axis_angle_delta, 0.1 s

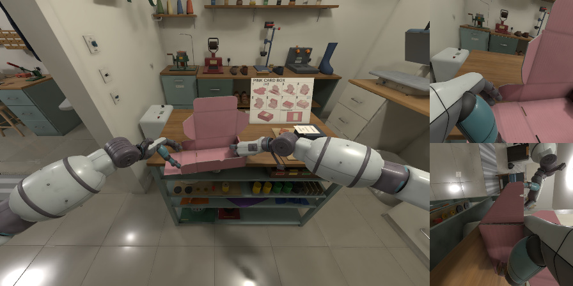R 795 -132 848, 76 14 -64, -14 99 4, 3, tips 18 50 151, 30 72 155, 6 75 152. L 726 182 864, 10 -64 -76, -99 -17 2, 101, tips 21 3 153, 30 -119 155, 6 -118 154. Base. Head 0 40. Camera 229 1 1363, 77 0 -64, 0 -100 0

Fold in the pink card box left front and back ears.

right position: 0.2 0.0 -1.6; rotation: 0.00 -0.95 0.33 2.5; gripper: 0.0; thumb: 0.7 2.6 -1.2; index: -0.1 -2.3 -1.0; middle: 0.0 -0.5 -0.2
left position: 0.2 0.4 -0.6; rotation: -0.93 0.03 -0.37 0.7; gripper: 11.6; thumb: 0.0 0.9 0.0; index: 0.0 -0.8 -0.1; middle: 0.0 -0.9 0.0
base: 0.0 0.0 0.0
